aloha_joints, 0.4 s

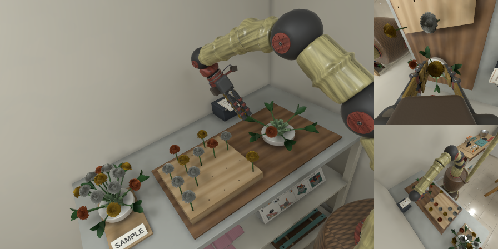R joints -22 37 8 70 -14 92 -77, 612 168 176, -31 -39 -87, 91 13 -39, 43. Torso joints 117. Base. Camera -161 455 761, 81 -5 -59, -21 -96 -20
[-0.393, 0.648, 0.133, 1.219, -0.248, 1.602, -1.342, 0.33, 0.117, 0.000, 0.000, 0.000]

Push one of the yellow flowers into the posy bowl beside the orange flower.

[-0.387, 0.645, 0.145, 1.235, -0.259, 1.576, -1.337, 0.26, 0.117, 0.000, 0.000, 0.000]
